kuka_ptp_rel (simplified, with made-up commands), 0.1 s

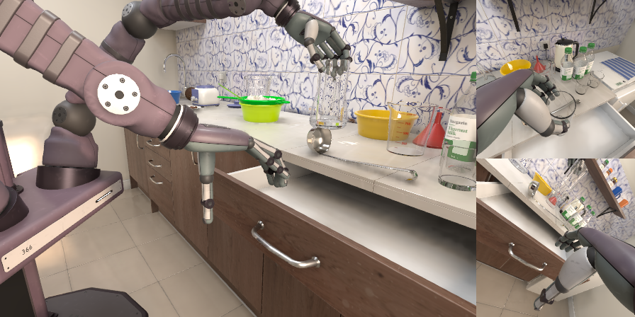R joints 15 15 25 122 -35 -3 -7, 632 -142 933, 32 9 -94, 74 60 31, 114, tips 15 -24 137, 21 109 141, 4 110 141, -13 110 136, -28 111 118. L joints -6 31 20 72 -59 47 90, 794 123 1146, 35 -44 -83, -78 -62 0, 55, tips 16 -9 140, 21 -80 141, 4 -78 141, -12 -73 136, -27 -75 121. Torso joints 420. Camera 699 -574 1140, -16 94 -30, 99 17 1

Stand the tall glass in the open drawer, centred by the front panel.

R: PTP_REL {A1 4.19, A2 3.03, A3 2.40, A4 0.84, A5 -3.57, A6 -4.23, A7 -0.11}
L: PTP_REL {A1 -0.75, A2 0.08, A3 -0.12, A4 2.13, A5 -0.46, A6 -1.86, A7 0.49}
L: GRIP(39.9)
L: SET_thumb({thumb_x -1.0, thumb_y 1.0, thumb_z 0.0})
L: SET_index({index_x 0.1, index_y -1.0, index_z 0.0})
